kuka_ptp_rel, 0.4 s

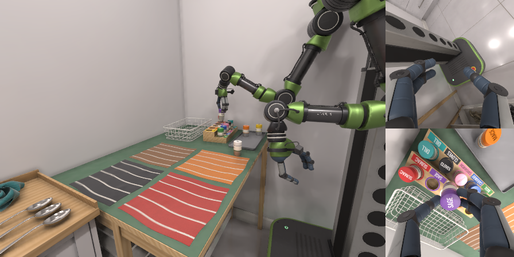R joints -7 17 105 -30 -93 -138, 584 -212 950, 0 0 -100, -72 70 0, 30, tips 0 -25 145, 12 21 146, -12 23 147. L joints 7 -34 127 -15 -98 -150, 148 239 807, -60 -22 -77, 51 64 -58, 53, tips 0 35 146, 12 -34 146, -12 -34 146. Torso joints 632. Base. Camera 217 912 1127, 45 -86 -25, -89 -45 -4

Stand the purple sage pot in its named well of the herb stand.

R: PTP_REL {A1 3.65, A2 2.32, A3 -6.79, A4 1.71, A5 4.98, A6 -0.66}
R: GRIP(15.1)
L: PTP_REL {A1 0.05, A2 -0.07, A3 0.05, A4 0.01, A5 0.06, A6 -0.04}
L: GRIP(52.8)
